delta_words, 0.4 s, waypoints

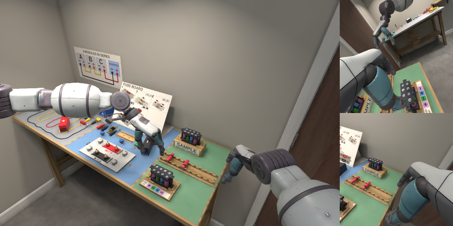R 247 549 521, -31 92 22, 39 -9 92, 56, tips 21 5 153, 21 110 155, 9 54 93. L -58 560 624, 18 98 -12, -91 21 35, 48, tips 21 -11 153, 21 -105 155, 8 -54 94. Base. Camera 1622, 2 50 86, 100 -4 0

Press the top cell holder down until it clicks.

R right 1 down 1 tipaway 0 open 1t500500500i500500500m500500500 L left 27 up 17 away 4 tipnear 4 ccw 5 tipright 5 open 1t500500500i500499500m500500499 B500500500
